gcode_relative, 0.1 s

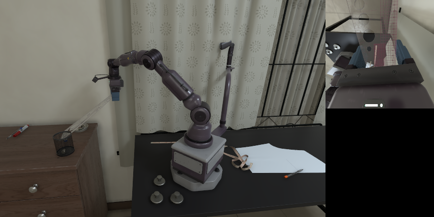R 503 58 301, 3 4 -100, 84 -53 1, 71. Camera -315 661 607, 58 -73 -36, -78 -62 1

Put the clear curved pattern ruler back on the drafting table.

G91 G1 X-0.4 Y3.8 Z2.8 A2.8 B-2.3 C-0.5 S66.0
